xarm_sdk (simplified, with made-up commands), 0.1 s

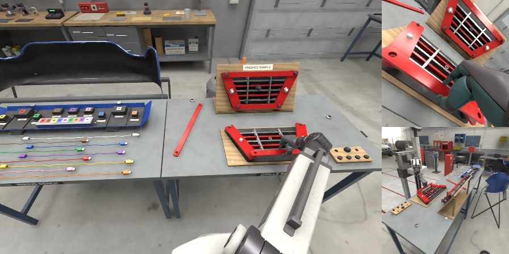R 519 -336 78, -1 0 -100, 100 -1 -1, 10, tips 15 24 122, 15 66 123, 7 33 70, -8 29 65, -17 31 57. Base. Head -3 47. Camera 33 166 803, 68 -4 -73, -5 -100 0
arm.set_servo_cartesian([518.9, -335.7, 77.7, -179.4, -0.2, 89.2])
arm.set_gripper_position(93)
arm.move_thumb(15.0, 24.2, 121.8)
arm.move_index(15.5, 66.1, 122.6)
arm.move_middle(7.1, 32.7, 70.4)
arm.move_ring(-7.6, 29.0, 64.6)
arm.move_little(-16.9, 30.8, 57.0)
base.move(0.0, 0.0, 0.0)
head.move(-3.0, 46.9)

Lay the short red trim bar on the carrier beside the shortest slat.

arm.set_servo_cartesian([519.0, -335.9, 76.8, -179.3, -0.2, 89.2])
arm.set_gripper_position(0)
arm.move_thumb(16.2, 37.8, 118.1)
arm.move_index(17.2, 53.5, 120.4)
arm.move_middle(7.0, 32.2, 71.0)
arm.move_ring(-7.8, 28.8, 63.6)
arm.move_little(-16.2, 30.2, 58.2)
base.move(0.0, 0.2, 0.0)
